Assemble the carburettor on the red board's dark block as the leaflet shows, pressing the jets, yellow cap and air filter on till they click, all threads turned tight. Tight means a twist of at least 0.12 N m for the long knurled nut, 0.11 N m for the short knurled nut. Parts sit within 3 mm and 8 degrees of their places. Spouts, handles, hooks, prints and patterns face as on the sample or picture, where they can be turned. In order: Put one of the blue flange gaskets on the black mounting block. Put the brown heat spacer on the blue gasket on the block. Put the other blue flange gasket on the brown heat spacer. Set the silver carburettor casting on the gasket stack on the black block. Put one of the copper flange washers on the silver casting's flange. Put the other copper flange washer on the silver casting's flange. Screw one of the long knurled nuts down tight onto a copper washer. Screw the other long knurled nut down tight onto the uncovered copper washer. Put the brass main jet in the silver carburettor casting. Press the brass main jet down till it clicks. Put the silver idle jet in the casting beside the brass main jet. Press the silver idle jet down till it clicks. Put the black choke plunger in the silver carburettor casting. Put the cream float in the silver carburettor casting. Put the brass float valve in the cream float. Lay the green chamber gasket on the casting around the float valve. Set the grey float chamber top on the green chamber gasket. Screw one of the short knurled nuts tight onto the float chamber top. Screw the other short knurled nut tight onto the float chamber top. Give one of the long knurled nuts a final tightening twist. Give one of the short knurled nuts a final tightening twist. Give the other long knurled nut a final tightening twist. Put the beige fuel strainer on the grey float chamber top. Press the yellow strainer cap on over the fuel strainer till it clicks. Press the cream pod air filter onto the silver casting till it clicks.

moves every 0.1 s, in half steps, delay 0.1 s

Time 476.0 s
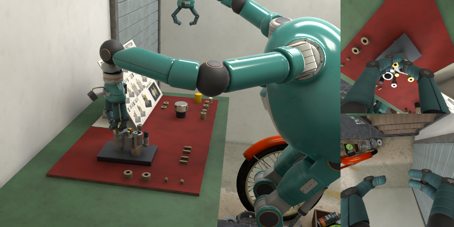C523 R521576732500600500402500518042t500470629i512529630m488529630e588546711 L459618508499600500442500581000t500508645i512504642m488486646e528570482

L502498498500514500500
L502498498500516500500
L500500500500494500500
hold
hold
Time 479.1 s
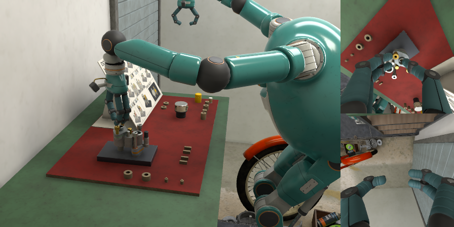C523 R521576732500600500402500518042t500470629i512529630m488529630e588546711 L461611509499600500435499576020t500519645i512482647m488482647e529567481

L517500510500418498500
L517500512502418498500
L519500512500416500500
L519500510500416500500
L517500510500418500500
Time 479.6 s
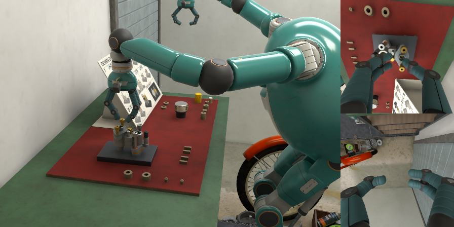C523 R521576732500600500402500518042t500470629i512529630m488529630e588546711 L466610512499600500400499509020t500519645i512482647m488482647e530568479

L517500512502416498500
L517500512502416498500
L517500510500418500500
L517500510500418500500
L519500510500416500500
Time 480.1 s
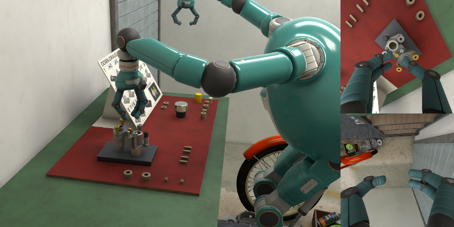C523 R521576732500600500402500518042t500470629i512529630m488529630e588546711 L470610516499600500423499436020t500519645i512482647m488482647e532568477

L519500510500416498500
L517500510502416498500
L517500512502418500500
L517502510500418500500
L515508511500424500500
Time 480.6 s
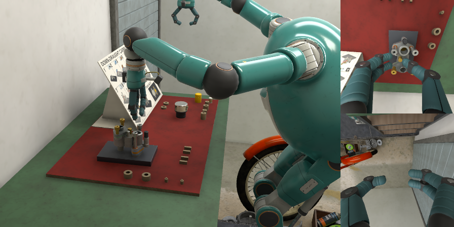C523 R521576732500600500402500518042t500470629i512529630m488529630e588546711 L475610519500600500490500400020t500519645i512482647m488482647e533569475

L513518509502434500500
L509528505502460500500
L504530502500484498500
L502520502
L500508500
